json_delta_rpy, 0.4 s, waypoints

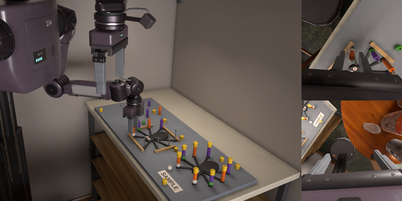R 454 -234 497, 0 0 -100, 0 -100 0, 110. L 353 309 62, 0 0 -100, 24 97 0, 34. Base. Camera 694 -865 745, -20 89 -40, 97 24 4

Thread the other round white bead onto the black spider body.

{"right": {"position": {"x": 0.2, "y": 0.7, "z": 0.1}, "rotation": {"roll": 0.0, "pitch": -0.1, "yaw": 0.0}}, "left": {"position": {"x": 2.4, "y": -9.7, "z": 30.0}, "rotation": {"roll": -0.1, "pitch": -0.3, "yaw": 0.0}}, "base": {"forward": 0.1, "left": -0.2, "turn_left": 0.0}}
